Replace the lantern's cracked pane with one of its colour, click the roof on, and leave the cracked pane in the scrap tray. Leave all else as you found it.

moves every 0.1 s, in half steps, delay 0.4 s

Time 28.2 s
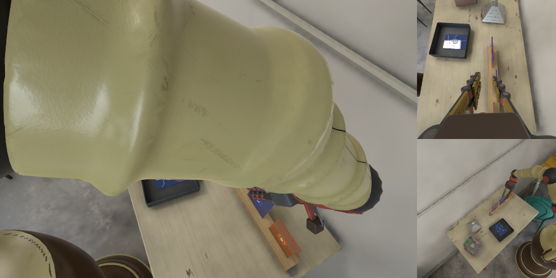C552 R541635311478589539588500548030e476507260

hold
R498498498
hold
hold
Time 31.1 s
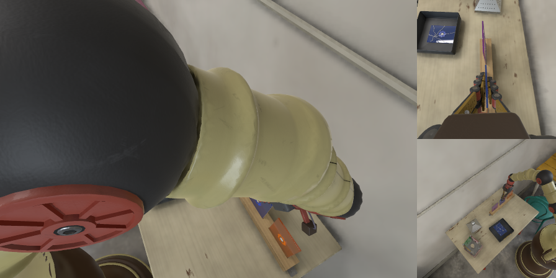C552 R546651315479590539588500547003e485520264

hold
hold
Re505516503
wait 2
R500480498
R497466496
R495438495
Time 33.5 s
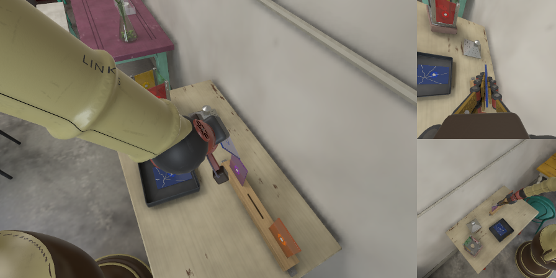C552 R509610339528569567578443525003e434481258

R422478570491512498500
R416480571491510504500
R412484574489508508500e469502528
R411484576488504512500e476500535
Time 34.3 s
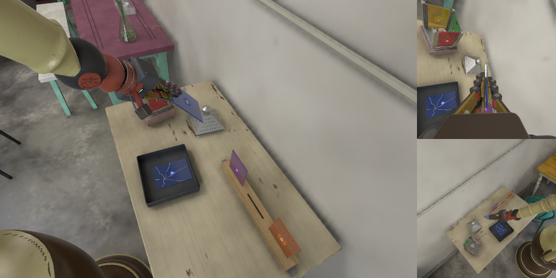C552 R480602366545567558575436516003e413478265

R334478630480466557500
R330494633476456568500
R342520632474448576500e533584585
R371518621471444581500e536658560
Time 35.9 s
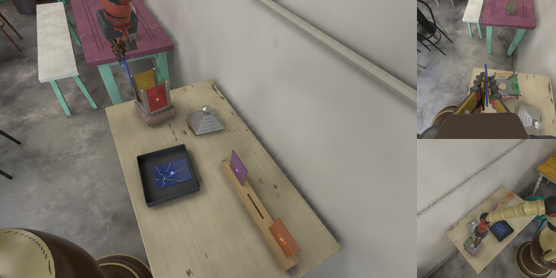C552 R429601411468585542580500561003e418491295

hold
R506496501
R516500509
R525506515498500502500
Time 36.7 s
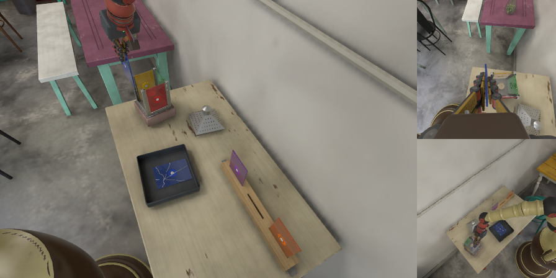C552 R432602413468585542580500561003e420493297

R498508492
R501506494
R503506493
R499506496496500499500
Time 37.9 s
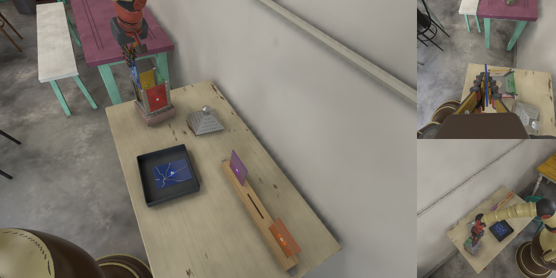C552 R435610416471588537580501560003e422498303

R497494496502500500500
hold
hold
R497504496
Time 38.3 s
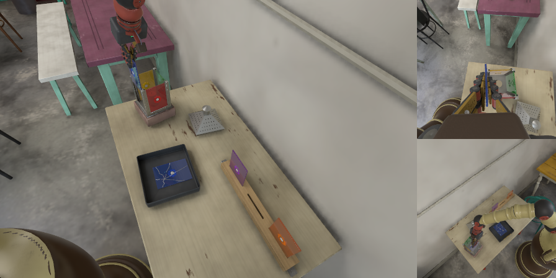C552 R434611417472590534580502560003e421499305

R497518496
R497540496
R498558498
R498570498
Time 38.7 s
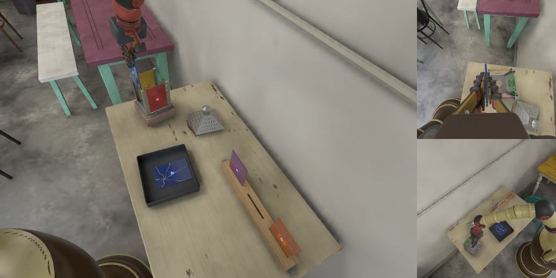C552 R434611417473590535580501560003e421499305

R498572498
R498566498
R497558496
R497544496
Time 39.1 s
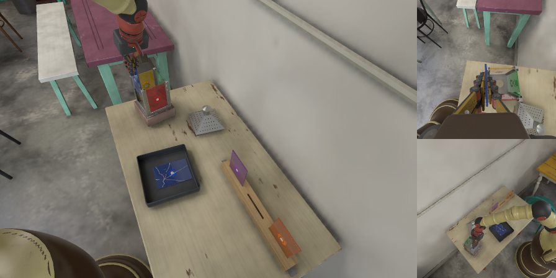C552 R434619417472590535580501560003e422502308

R497528496
R497518496
R497516496500500500524
R498508498
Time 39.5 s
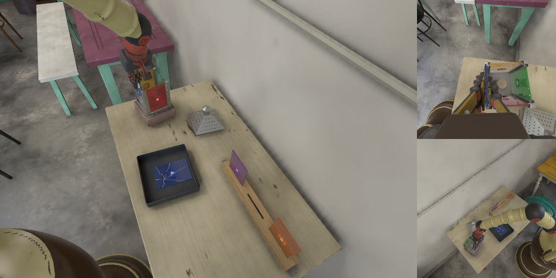C552 R434636417472590535580501560003e425508314

hold
R497498496
hold
hold
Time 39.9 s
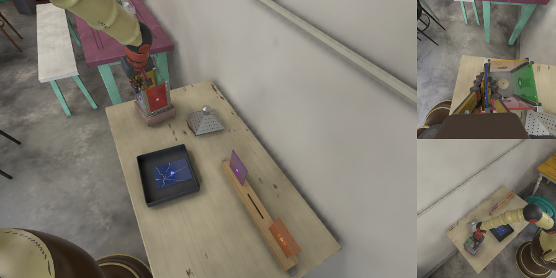C552 R434640417473590535580501560003e425510316

hold
hold
hold
hold
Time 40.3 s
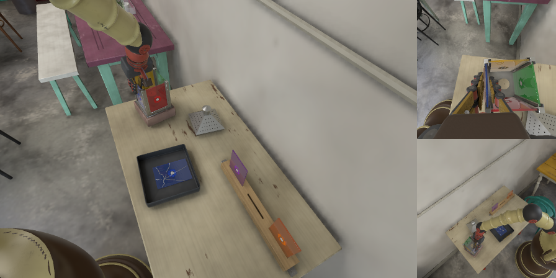C552 R434641417472590534580501560018e425511317

R500482498
R500466498
R501436496
R507420493500504500536
R543430490502520500500
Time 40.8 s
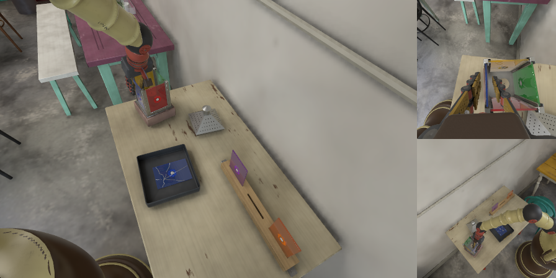C552 R434640417472590534580501560030e425511317

R580460482502536502500
R604486480504546501500
R610502479504550499500
R608516477504550499500
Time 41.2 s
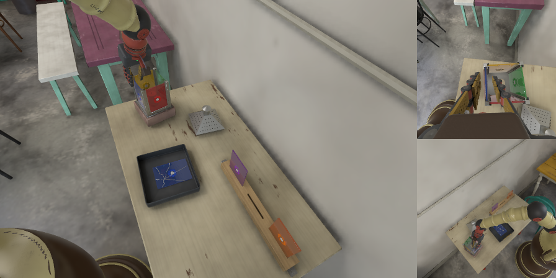C552 R436628417474590536581501558030e424505312

R606526478504550499500
R604536478506548499500
R602542478506548497500
R600546479504546497500
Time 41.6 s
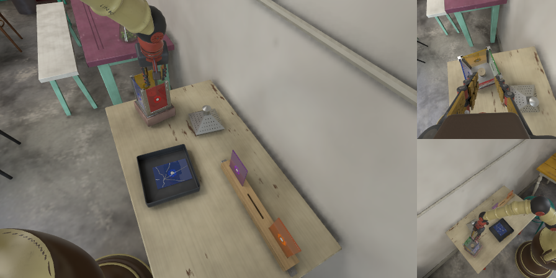C552 R458626413487588545596500528046e429502306

R598548479504546497500
R592546478504544499500
R582542480504538499500
R560530484504528497500
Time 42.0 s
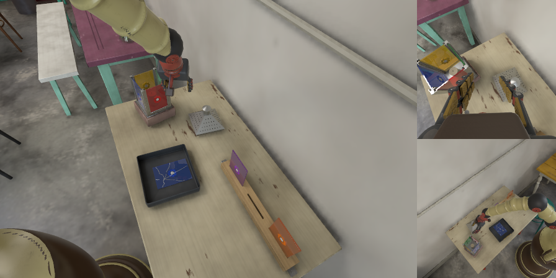C552 R480634409503587550600500494066e436504306

R537518489502518498500
R515506493502510498500
hold
hold
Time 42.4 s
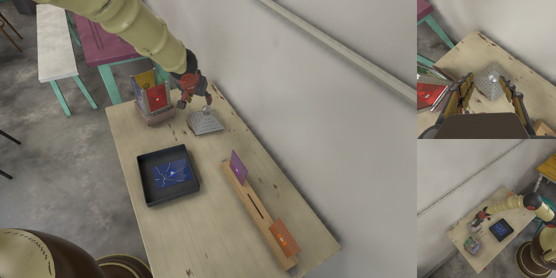C552 R497643406516586549595501468066e443510308

hold
R499498496
hold
R499498494
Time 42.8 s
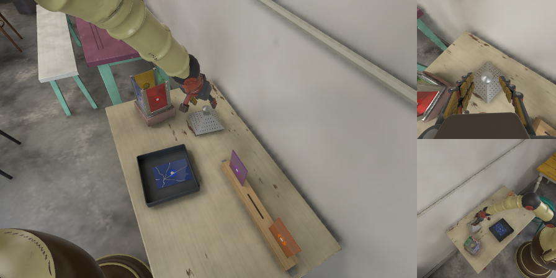C552 R502646405521585548592500460066e445513309

R499498494
hold
hold
R500504500
R503514504
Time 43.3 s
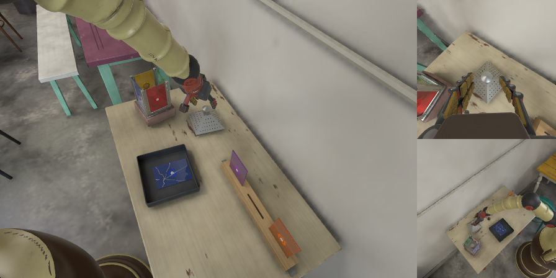C552 R502646405521585548592500460066e445513309

R504530509
R507542515
R507544515
R507534515500500498460
R504522509500500500460
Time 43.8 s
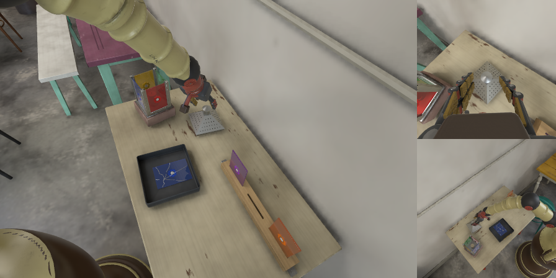C552 R502647406521585548592500460066e446514310

R501514506502500500460
hold
R499500496500500500460
R499496496500500500460
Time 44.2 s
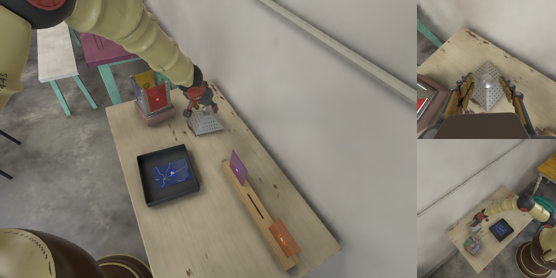C552 R504657410521585548592500460066e448522315

R499498496500500500460
R497498496502500500462
R497498494
hold
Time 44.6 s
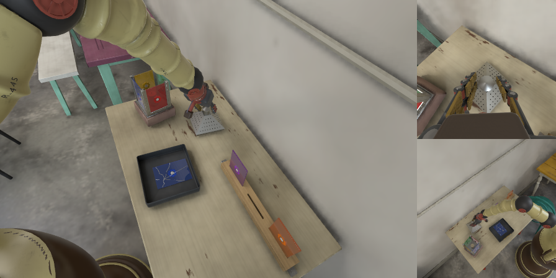C552 R505659411521585548592500460047e449524316

hold
hold
hold
hold
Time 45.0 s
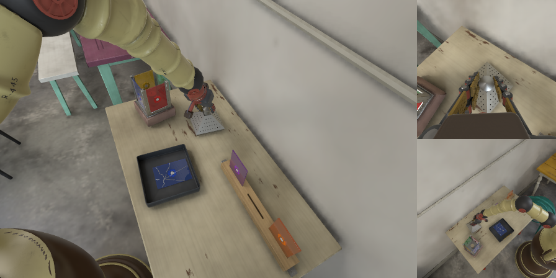C552 R505659411521585548592500460036e449524316

R499486494
R497470494
R495442497
R491420498500498500500
R489402498
R487396498500498500500
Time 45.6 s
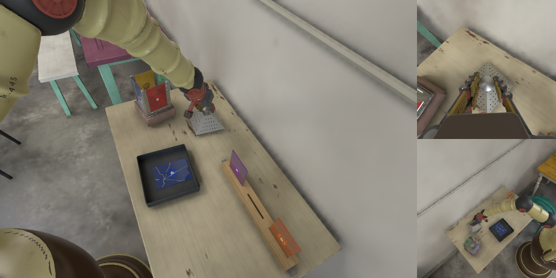C552 R505658411521585548592500460036e449523316

R486392501500498500500
R484392503
R478392504500496500500
R467396506500494500500
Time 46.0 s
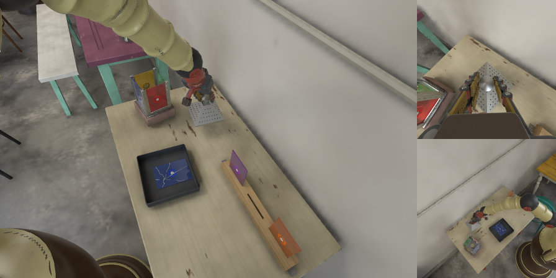C552 R503642411521585549592500461036e445515311

R445410511500492500500
R425430514500490500500
R410456519500488500500
R401476523500486500500
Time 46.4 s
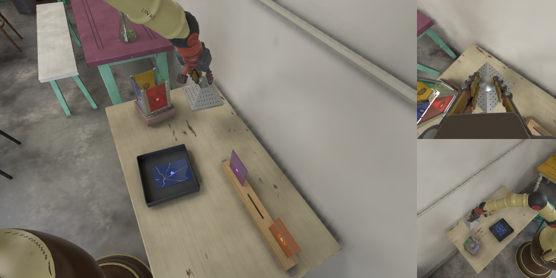C552 R500623412520585549593500462036e439504304

R396490522500484502500
R396494522500484502500
R396494520500484502500
R398494520500484502500
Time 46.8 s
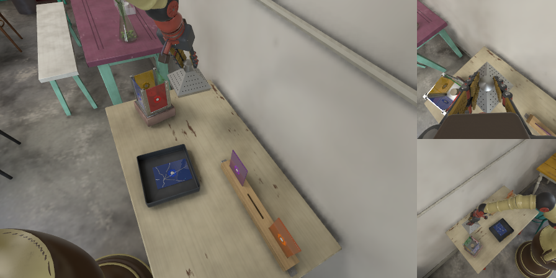C552 R486608415517585550595500468036e430497300

R404496519500486502500
R416496516500488500500
R439494512500490500500
R462494505
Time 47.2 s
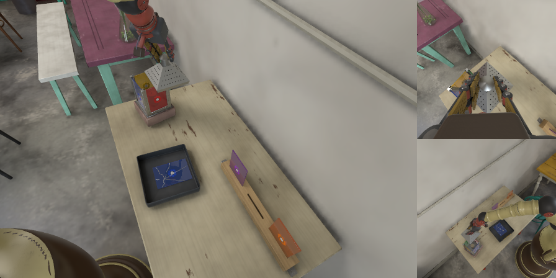C552 R462608421510585551598500480036e422495300

R484494501500496502500
hold
hold
hold
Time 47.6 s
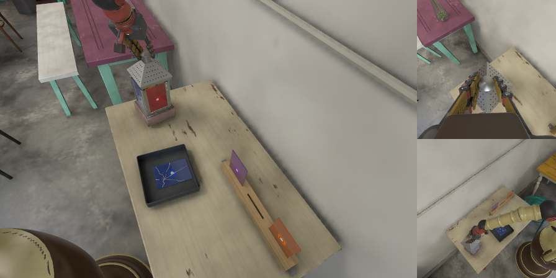C552 R446608425506585552599500488036e416494302

R497496496
hold
hold
R497494496
hold
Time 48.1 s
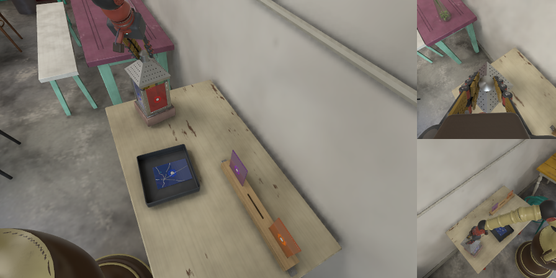C552 R445608425505585552599501489036e416494302

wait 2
R500502498502500500500
R499510496
R499516496
R500514498
R499512496
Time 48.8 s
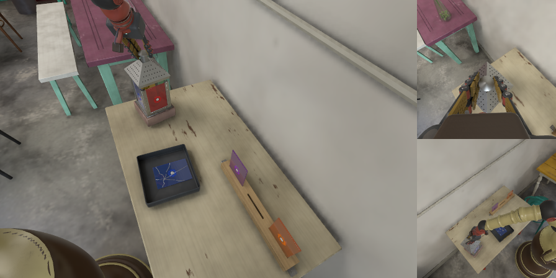C552 R445607425505585552599501489036e416494302

R497512496
R497510496
R498508498
hold
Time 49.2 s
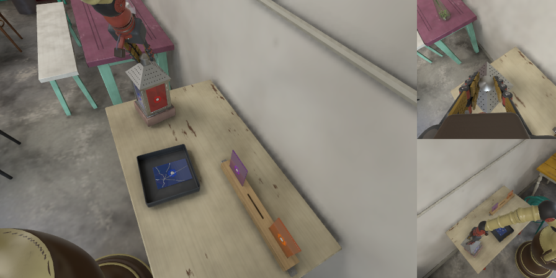C552 R445611425505585552599501489036e416495303

R499500496
hold
hold
R498504498
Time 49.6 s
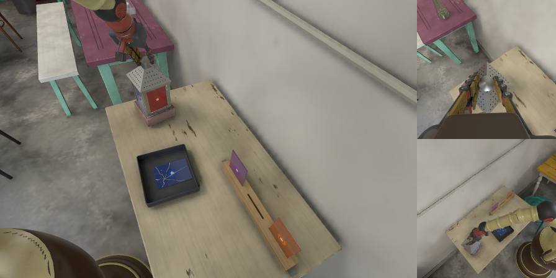C552 R445614425505585553599500489036e416496304

R497510496
R497518496
R499526496
R499532496
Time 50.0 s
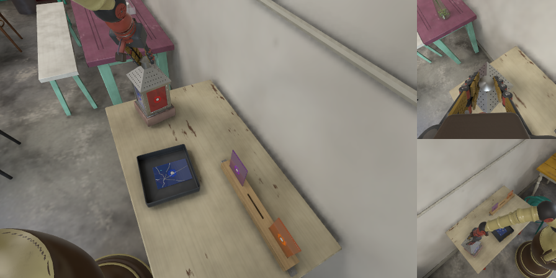C552 R445614425505585553599500489036e417496304

R497538496
hold
R498532498
hold
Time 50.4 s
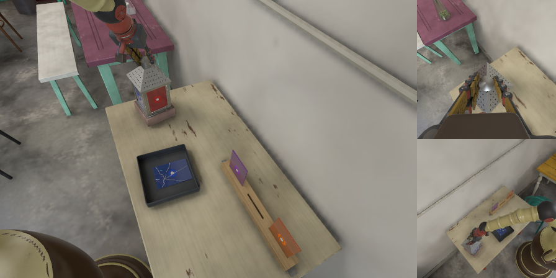C552 R445614425505584554599500489036e417497305

hold
R500518498
R500508498
R498498498
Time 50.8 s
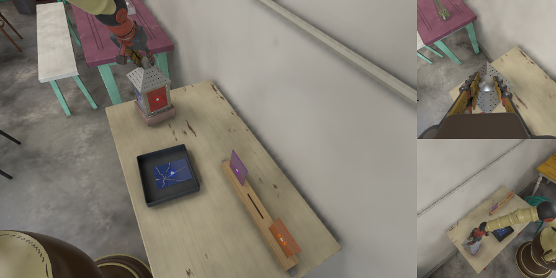C552 R445616425505584554599501490035e417497306

R498490498
R498488498
hold
hold
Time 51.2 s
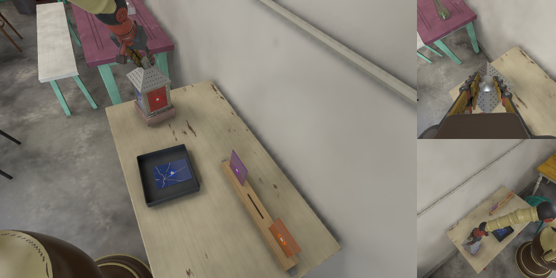C552 R445616425505585553599501490035e417497306

R500488498502500498523
hold
hold
hold
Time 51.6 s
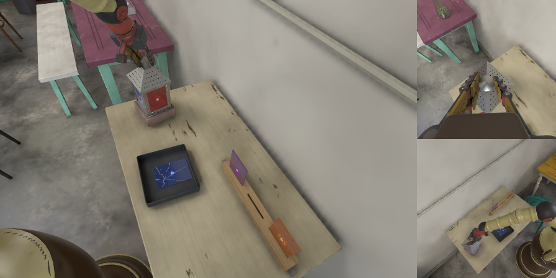C552 R445616425505585552599501489035e417497305

hold
hold
hold
hold
R497492494500502500540
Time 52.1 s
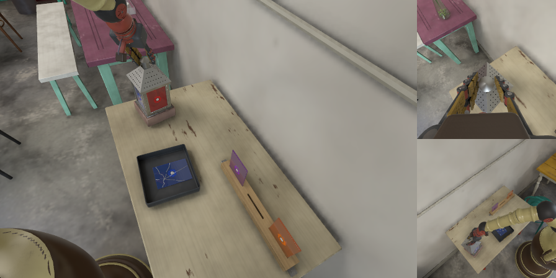C552 R445614425505585553599500490042e417496304

R496482491500500500540
R497466484500500500540
R497448474500500500540
R496430466500500500540
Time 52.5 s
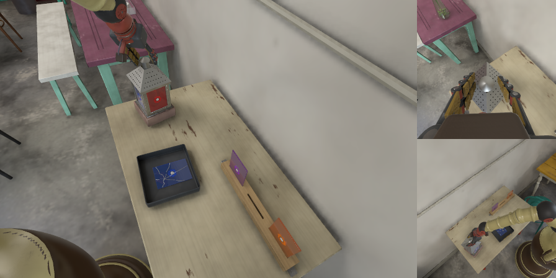C552 R445615425505585553599500490058e417496305

R494418460500500500540
R494416460500500500540
R495424464500500500540
R497442472500500500540
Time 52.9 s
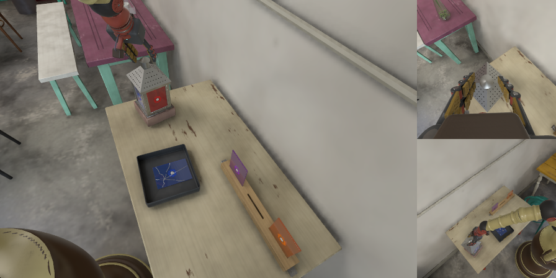C552 R445609422506585553599500489061e415493300

R498460480498500500539
R498478488
hold
hold
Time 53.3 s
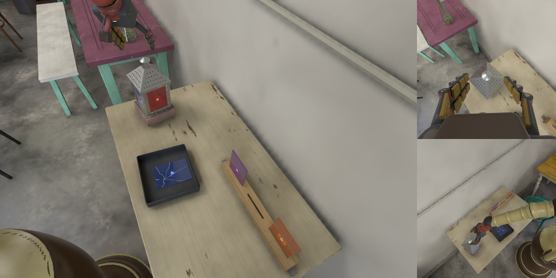C552 R444593415506584553599500489093e412485288

hold
hold
hold
hold
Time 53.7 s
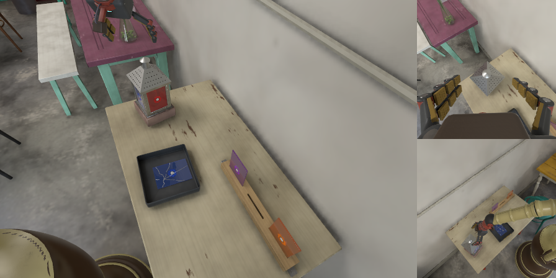C552 R444588412505585552599500489128e411483285

hold
hold
hold
hold
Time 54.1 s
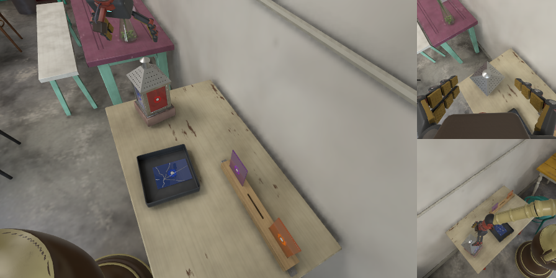C552 R444588412506585552599500489132e411483285

hold
hold
hold
hold
